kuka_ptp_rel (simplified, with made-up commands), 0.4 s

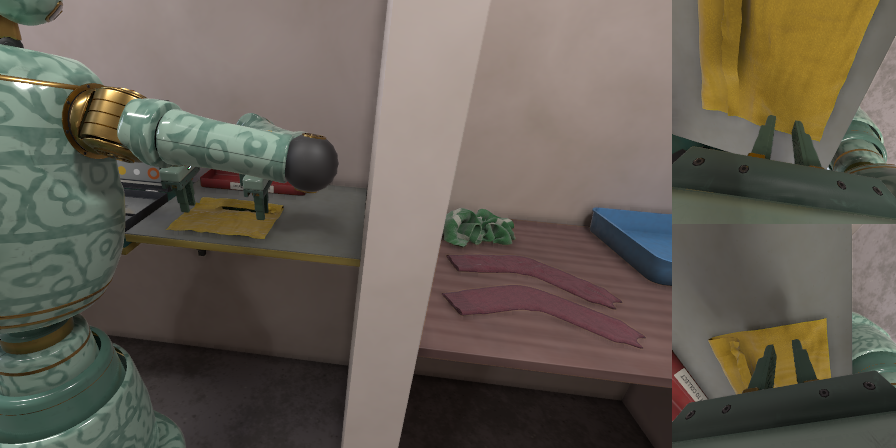R joints 67 81 -64 136 104 -97 -20, 385 -323 111, 16 4 -99, -96 -23 -17, 24. L joints 95 -13 -94 98 113 -114 73, 340 -131 109, 16 3 -99, -96 -24 -16, 24. Torso joints 262. Base. Camera -387 -776 499, 86 28 -42, 34 -94 7

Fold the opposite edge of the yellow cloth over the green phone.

R: PTP_REL {A1 1.75, A2 -0.56, A3 -0.83, A4 -0.48, A5 9.64, A6 -8.89, A7 3.73}
L: PTP_REL {A1 -2.21, A2 0.16, A3 2.30, A4 -0.98, A5 3.27, A6 2.30, A7 -2.56}
